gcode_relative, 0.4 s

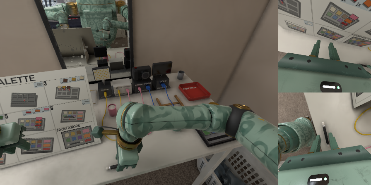R 416 -7 38, 0 28 -96, 100 -4 -1, 28. L 503 282 105, 30 3 -95, 6 -100 -1, 29. Base. Camera 211 -21 488, 76 -19 -62, -25 -97 0

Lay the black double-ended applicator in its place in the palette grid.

T1 G91 G1 X2.8 Y2.4 Z-7.2
